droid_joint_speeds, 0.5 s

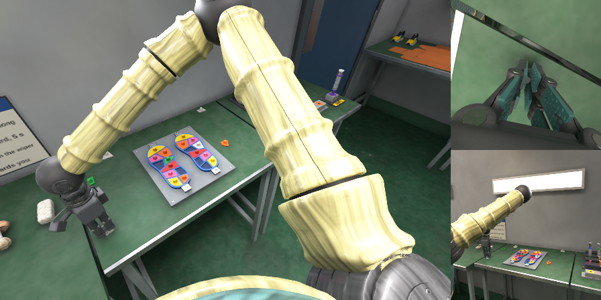R joints 116 13 55 116 -75 -55 -16, 573 85 885, -1 0 -100, 96 28 -1, 8. Torso joints 628. Base. Camera 119 -45 1482, 61 -39 -69, -54 -84 0

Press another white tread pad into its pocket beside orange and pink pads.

[0.08, 0.06, 0.05, 0.03, 0.09, -0.06, -0.04, 1.00, 0.000, 0.000, 0.000, 0.000]
